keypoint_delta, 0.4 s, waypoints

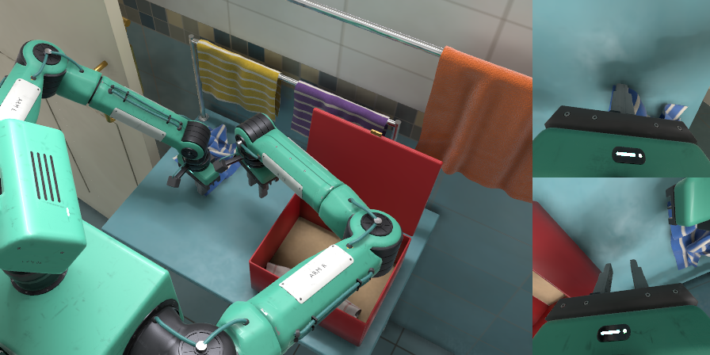R -39 1215 822, -1 100 0, -59 0 81, 34. L -190 1315 882, 0 100 -1, -72 0 70, 0. Base. Camera 1328, -1 82 57, 100 1 0

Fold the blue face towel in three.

R500500500 L484502481500500498500500498 B500500500
